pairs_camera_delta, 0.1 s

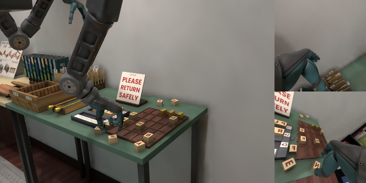R -90 132 854, 6 95 31, 97 -13 22, 23, tips 15 21 124, 15 74 125, 6 44 74, -10 40 66. L -319 -385 1326, 6 95 31, -63 27 -73, 96, tips 15 12 123, 21 -106 124, 4 -106 125, -13 -107 122. Camera 1235, -6 -95 -31

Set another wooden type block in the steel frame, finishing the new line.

R: position x=+1 y=+3 z=-3 rotation rx=+0.0 ry=+0.5 rz=+0.2 thumb thumb_x=+0 thumb_y=+0 thumb_z=+0 index index_x=+0 index_y=+0 index_z=+0 middle middle_x=+0 middle_y=+0 middle_z=+0 ring ring_x=+0 ring_y=+0 ring_z=+0 | L: position x=+0 y=+0 z=+0
